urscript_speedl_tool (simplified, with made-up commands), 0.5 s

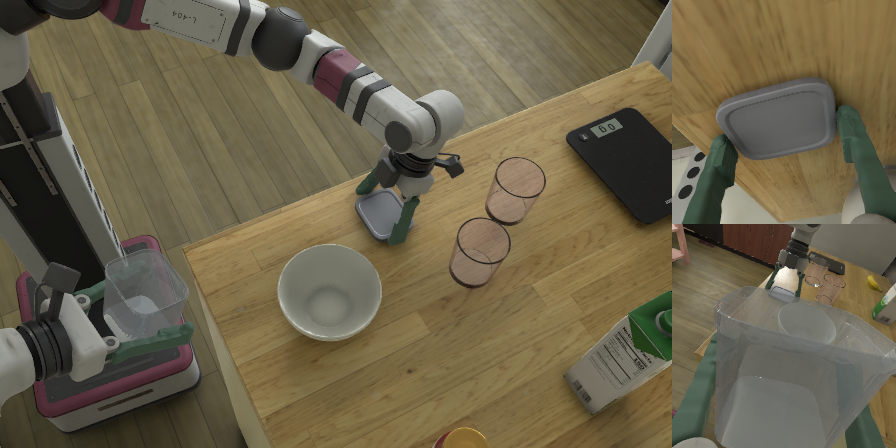R -178 697 324, 70 41 58, 64 -1 -76, 89. L 116 868 575, -26 96 -13, 46 0 -89, 92. Camera 888, 4 84 53, 100 -5 0

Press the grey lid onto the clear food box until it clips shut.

right: speedl(in_tool([0.000, 0.000, -0.001, 0.00, 0.00, 0.00]), a=5)
right: rq_move(87)
left: speedl(in_tool([-0.145, 0.032, -0.143, 0.02, -0.09, -0.05]), a=5)
left: rq_move(56)
